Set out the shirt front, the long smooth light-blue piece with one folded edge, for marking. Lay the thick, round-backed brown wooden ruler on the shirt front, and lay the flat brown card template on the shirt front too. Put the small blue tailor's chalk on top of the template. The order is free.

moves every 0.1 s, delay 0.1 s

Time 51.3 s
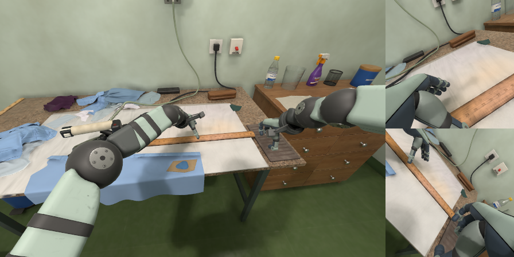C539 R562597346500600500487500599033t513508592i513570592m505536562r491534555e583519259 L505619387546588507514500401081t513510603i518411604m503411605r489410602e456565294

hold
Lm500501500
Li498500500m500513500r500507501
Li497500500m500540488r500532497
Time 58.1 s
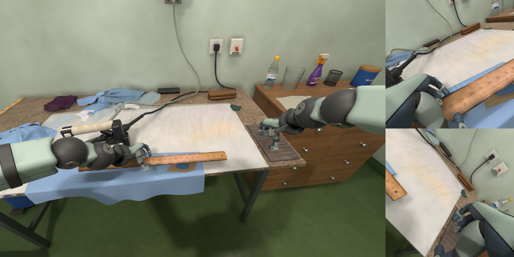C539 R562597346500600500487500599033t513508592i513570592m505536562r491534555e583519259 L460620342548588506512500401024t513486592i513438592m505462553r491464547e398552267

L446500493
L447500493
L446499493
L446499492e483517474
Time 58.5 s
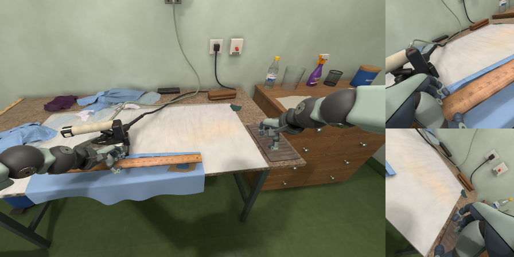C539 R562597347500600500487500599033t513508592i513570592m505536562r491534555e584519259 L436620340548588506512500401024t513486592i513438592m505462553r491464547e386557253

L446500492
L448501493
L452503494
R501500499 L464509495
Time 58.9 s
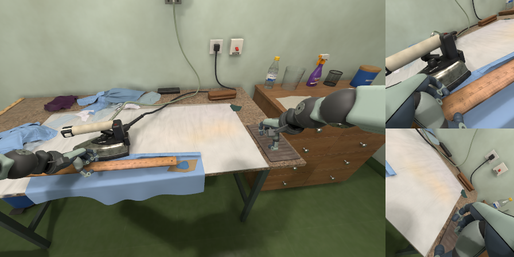C539 R562597347500600500487500599033t513508592i513570592m505536562r491534555e584519259 L413621337548588506512500401024t513486592i513438592m505462553r491464547e380564242

L477516496
L488518498500500501500
L495516499
L499513499
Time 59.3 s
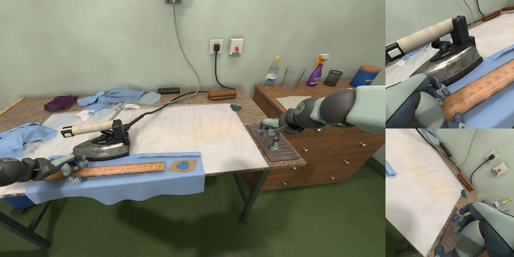C539 R562597347500600500487500599033t513508592i513570592m505536562r491534555e584519259 L403629336547588506512500401024t513486592i513438592m505462553r491464547e378568240

L501510499
L501508499500500501500
L501505499
L501502499
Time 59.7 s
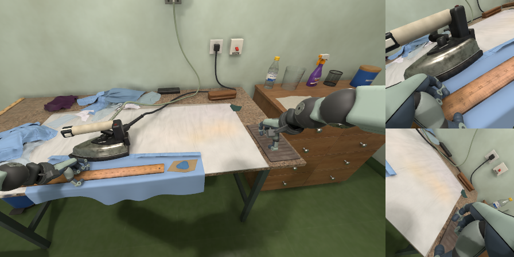C539 R562597347500600500487500599033t513508592i513570592m505536562r491534555e584519259 L403632336547588506512500401024t513486592i513438592m505462553r491464547e378569241

L501501499
hold
hold
hold
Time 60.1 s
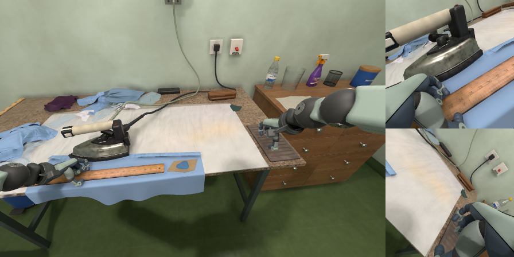C539 R562597347500600500487500599033t513508592i513570592m505536562r491534555e584519260 L403632336547588506512500401024t513486592i513438592m505462553r491464547e378569241

Lt499493498i501507498
L501500499t500499500i500501500
Lt500501500i500499500
L501499499
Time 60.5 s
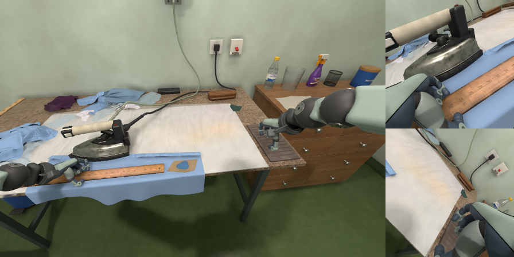C539 R562597347500600500487500599033t513508592i513570592m505536562r491534555e584519260 L403632336547588506512500401024t513487592i513438592m505462553r491464547e378569241

Lt499502500i500498500
Lt499502500i500498500
L501497499t499505501i499494500
L501494499t500505501i499493500m500501504r500501504
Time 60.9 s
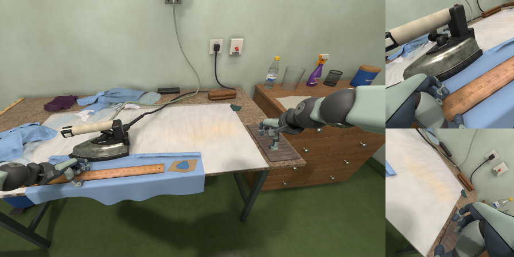C539 R562597347500600500487500599033t513508592i513570592m505536562r491534555e584519259 L403632336547588506512500401027t513489592i513436592m505462553r491464547e378569241

L501489499t500503500i499495500m500502506
L501482499t500500499m500501507r500500505
L502471497t500499499m500500505r500501505
L503461493m500500504
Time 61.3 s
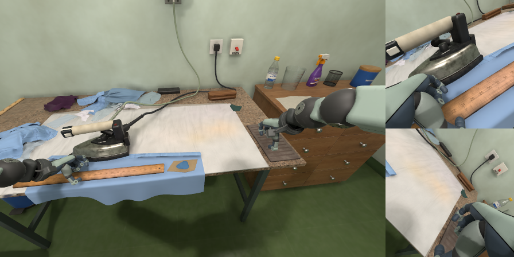C539 R562597347500600500487500599033t513508592i513570592m505536562r491534555e584519259 L404627336547588506512500401033t512492592i513430592m505464559r491465551e378567240

L506457483r500501503
L511457474
L513462469
L513469468e496511482
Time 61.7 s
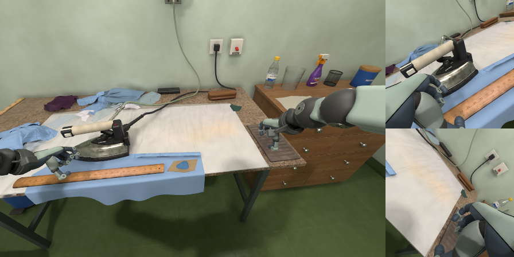C539 R562597347500600500487500599033t513508592i513570592m505536562r491534555e584519259 L407609328546588506512501401032t513492591i513430592m505464562r492466555e377565233

L511477472e496513486
L508483479e497510491
L504490489
L502496496
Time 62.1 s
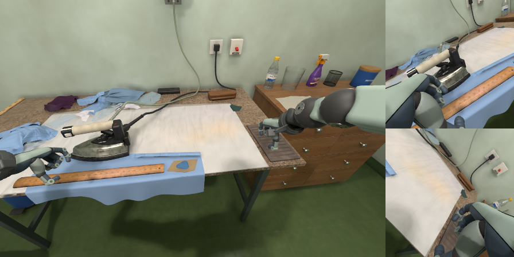C539 R562597347500600500487500599033t513508592i513570592m505536562r491534555e584519260 L411600318547588506512501401032t513492591i513430592m505464562r492466555e376570226

hold
L501499499
hold
hold
